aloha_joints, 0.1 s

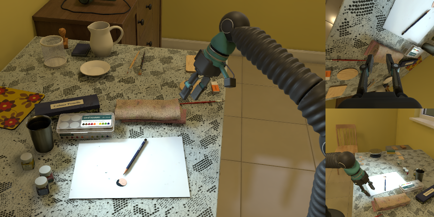R joints 42 0 74 22 90 9, 459 -240 107, 43 11 -89, 65 65 40, 34. Torso joints 55. Camera 392 654 732, 13 -79 -60, -99 -17 1
[0.729, 0.004, 1.288, 0.380, 1.579, 0.163, 0.35, 0.055]

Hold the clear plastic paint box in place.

[0.703, -0.006, 1.372, 0.507, 1.421, 0.457, 0.35, 0.055]
